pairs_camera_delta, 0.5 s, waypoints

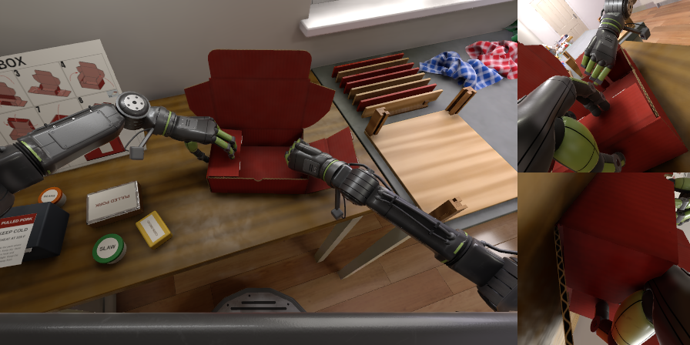R 116 -66 711, 3 -53 84, -100 -6 0, 0, tips 18 36 106, 19 50 107, 7 46 62, -10 43 56, -22 42 51. L -106 -44 656, 36 50 79, -93 20 30, 57, tips 15 -11 124, 24 -83 125, 6 -83 125, -10 -40 66, -21 -39 60. Base. Head 0 57. Camera 1408, 0 -54 -84

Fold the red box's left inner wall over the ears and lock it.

R: position x=+0 y=+2 z=+2 rotation rx=+0.7 ry=+0.1 rz=+0.0 thumb thumb_x=+0 thumb_y=+12 thumb_z=-7 index index_x=+3 index_y=-11 index_z=-8 middle middle_x=+0 middle_y=+0 middle_z=+1 ring ring_x=+0 ring_y=-1 ring_z=+0 little little_x=+0 little_y=+0 little_z=+0 | L: position x=-3 y=+4 z=+11 rotation rx=-0.1 ry=-10.0 rz=+7.5 grip=-9 thumb thumb_x=+0 thumb_y=-2 thumb_z=+0 index index_x=+0 index_y=+9 index_z=+0 middle middle_x=+0 middle_y=+7 middle_z=+0 ring ring_x=+0 ring_y=+0 ring_z=+0 little little_x=+1 little_y=+0 little_z=+0 | base forward=+0 left=+0 turn_left=+0.0
